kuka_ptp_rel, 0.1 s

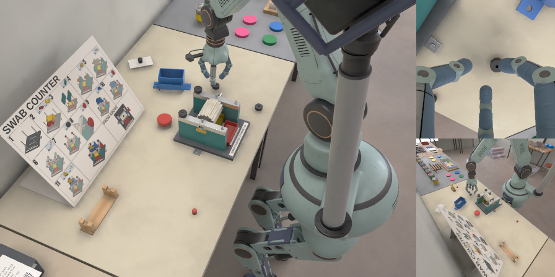R joints 27 20 113 8 38 41, 370 -204 74, 0 0 -100, 27 -96 0, 39, tips 0 -28 146, 24 14 146, -24 14 146. Torso joints 208. Base. Camera 1 784 1013, 23 -60 -77, -92 -39 2

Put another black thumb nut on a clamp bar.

PTP_REL {A1 0.36, A2 0.60, A3 -0.26, A4 0.16, A5 -0.34, A6 -11.97}
GRIP(39.2)
